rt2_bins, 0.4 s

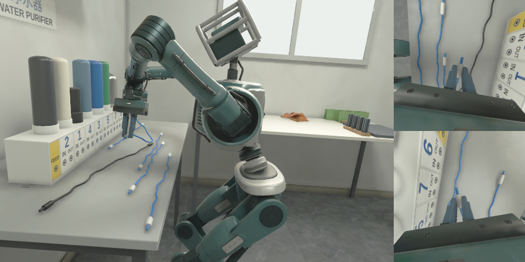R 462 -288 128, 12 -23 -97, -91 -41 -1, 12. L 390 105 126, 7 23 -97, 99 -14 3, 12. Base. Camera 164 981 363, -2 -97 -23, -100 0 7

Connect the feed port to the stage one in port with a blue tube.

0 135 200 134 129 126 182 255 149 154 134 128 125 59 254 128 128 128
